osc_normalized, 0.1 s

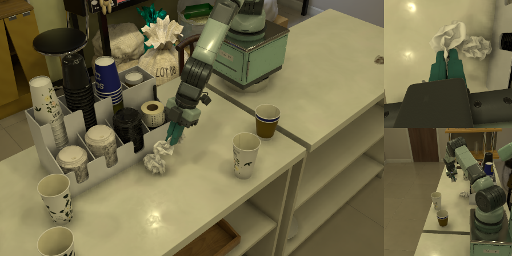R 254 -623 185, -7 -37 -93, -97 -17 14, 6. Camera 1023 -1235 1032, -58 52 -63, 67 74 0

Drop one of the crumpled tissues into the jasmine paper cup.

[0.066, 0.129, 0.036, 0.069, 0.005, 0.085, 0.87]
